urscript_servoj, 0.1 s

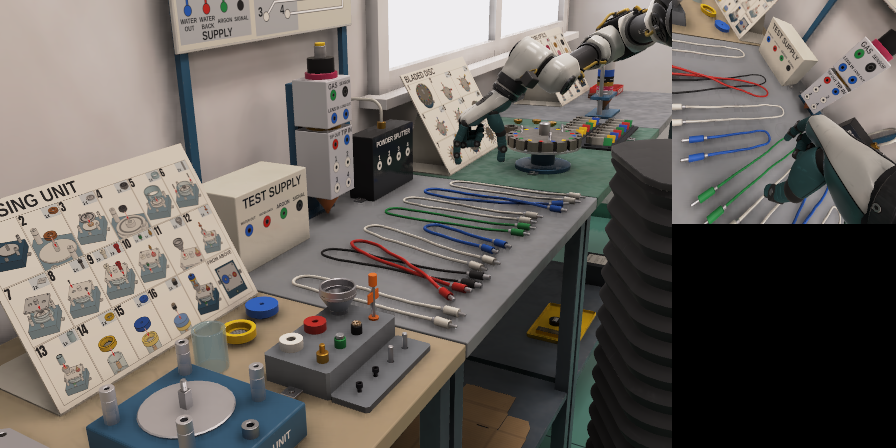R joints -23 80 143 33 -63 62, 369 -301 158, -3 1 -100, 100 1 -3, 50, tips 15 2 124, 15 91 125, 6 43 75, -10 40 67, -22 39 60. Torso joints 334. Base. Camera 562 1171 548, 7 -94 -34, -100 -6 -4
servoj([-0.3983, 1.3963, 2.4995, 0.5813, -1.0925, 1.0774])
rq_move(123)
set_thumb([0.015, 0.002, 0.124])
set_index([0.015, 0.091, 0.125])
set_middle([0.006, 0.043, 0.075])
set_ring([-0.010, 0.040, 0.067])
set_little([-0.022, 0.039, 0.060])
set_torso([0.334])
set_base([0.000, 0.000, 0.0000])

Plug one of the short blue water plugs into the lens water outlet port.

servoj([-0.3398, 1.3296, 2.4690, 0.6948, -1.1404, 0.9314])
set_thumb([0.015, 0.003, 0.124])
set_little([-0.021, 0.039, 0.060])
set_base([0.000, 0.000, 0.0003])
